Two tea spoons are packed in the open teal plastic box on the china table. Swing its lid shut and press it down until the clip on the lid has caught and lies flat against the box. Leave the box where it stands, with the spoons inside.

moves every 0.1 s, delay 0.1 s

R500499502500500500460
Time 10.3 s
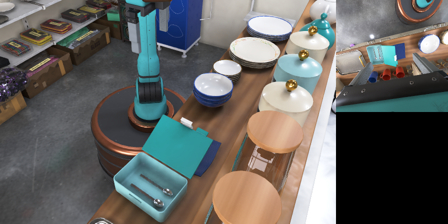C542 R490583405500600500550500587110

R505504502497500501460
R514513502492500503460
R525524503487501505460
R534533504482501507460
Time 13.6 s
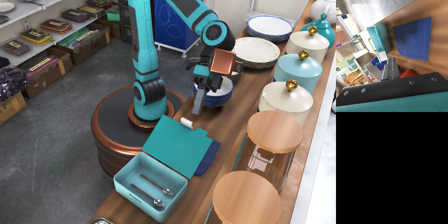C542 R520643401470566431540574554000

R480517475
R481508477
R485494481
R487480485502500499500
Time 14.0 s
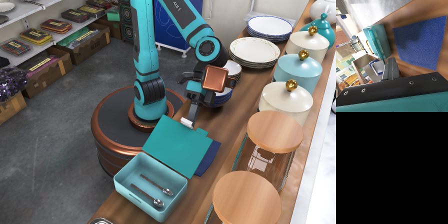C542 R514649393471566431540574554000

R487470485505500496500
R486466483509500493500
R482466477513500491500
R478468471515500489500
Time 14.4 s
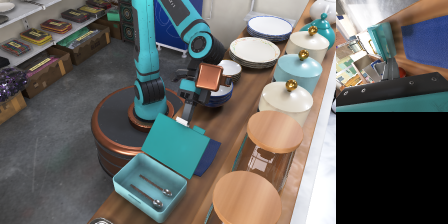C542 R509640387474572436544568558000

R474476465517500487500
R470484461518500486500
R468494459519500486500
R467502457519500486500
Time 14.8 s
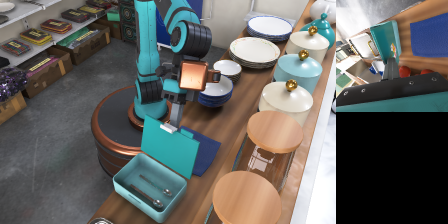C542 R501633376485586451553548570000

R468511458519500486500
R469518460519500485500
R471526463519500486500
R473531466517500487500
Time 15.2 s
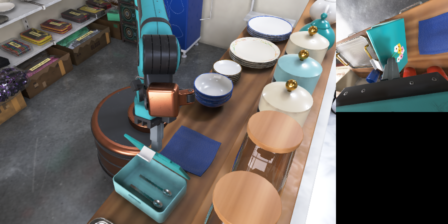C542 R490637362501596472559522578000

R475537468514500489500
R477541471511500492500
R484538480507500495500
R492534490
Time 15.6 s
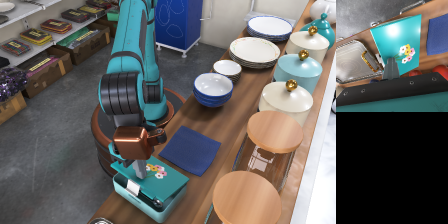C542 R482650351513598488560502580000

R498526498
R501521501
R501522500500500500500
hold
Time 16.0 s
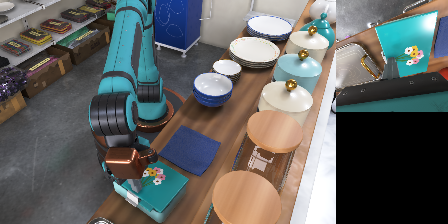C542 R481655349514598488560501580000

hold
hold
hold
hold
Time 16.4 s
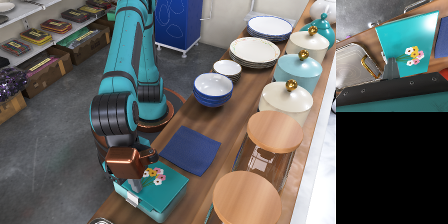C542 R481655349514598488560501580000

hold
hold
hold
hold
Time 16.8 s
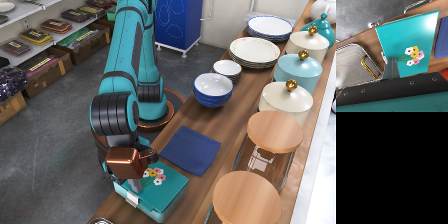C542 R481655349513598488560501580000

hold
hold
hold
hold
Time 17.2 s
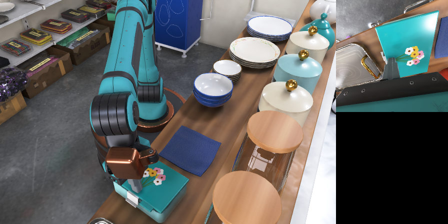C542 R481655349513598488560501580000

hold
hold
hold
hold
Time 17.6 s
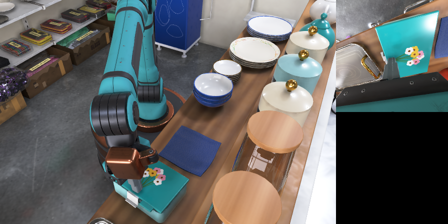C542 R481656349514598489560501580000

R501515501
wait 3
R500512501
R499499500502500499500
R498484500503500498500
R498479500505499496500
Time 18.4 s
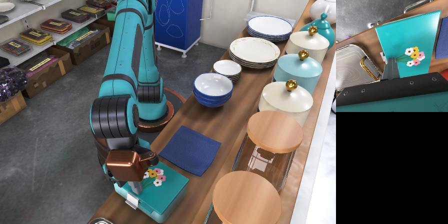C542 R481656349514599490560499580000

R500477503507498494540
R501484505509498492540
R502492505510498492540
R502497505510498492540
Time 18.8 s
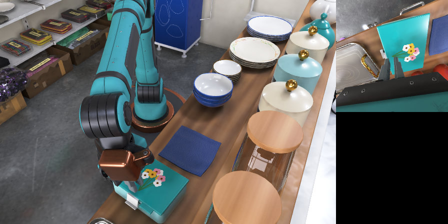C542 R481651349521598499558489581034

R503499506510498492540
R504501507510498493527
R504505507509498493500
R504512506506498495500
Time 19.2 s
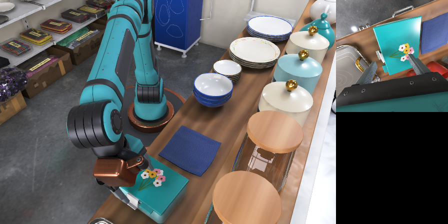C542 R482651351529595510555475580088

R503518506
R504521507
R505519508
R504512508
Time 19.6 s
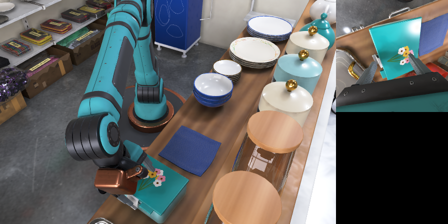C542 R483657352532594514553470579088

hold
hold
hold
hold
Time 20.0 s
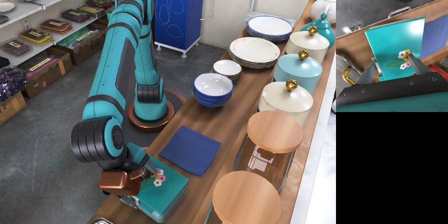C542 R484660353532594514553470580088

R498491498501500500500
R495481496
R492467498498500502500
R489456503495501504500
R485448511492502506500
